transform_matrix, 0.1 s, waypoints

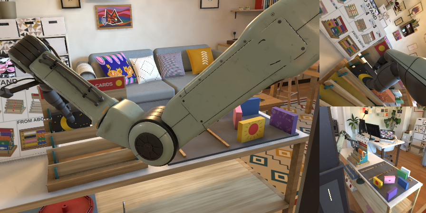R 408 -581 183, -35 -8 -93, -6 -99 11, 14, tips 19 33 148, 20 79 149, 8 54 76, -13 51 67. Base. Camera 460 200 469, -40 -85 -35, -90 44 -4
matrix: 0.936 -0.059 -0.347 0.408 -0.092 -0.993 -0.079 -0.581 -0.340 0.106 -0.934 0.183; gripper: 0.014; thumb: 0.019 0.033 0.148; index: 0.020 0.079 0.149; middle: 0.008 0.054 0.076; ring: -0.013 0.051 0.067
base: 0.000 0.000 0.000

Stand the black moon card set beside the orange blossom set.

matrix: 0.936 -0.059 -0.348 0.408 -0.095 -0.992 -0.086 -0.581 -0.340 0.114 -0.933 0.185; gripper: 0.016; thumb: 0.019 0.031 0.148; index: 0.020 0.081 0.149; middle: 0.008 0.053 0.083; ring: -0.013 0.048 0.073
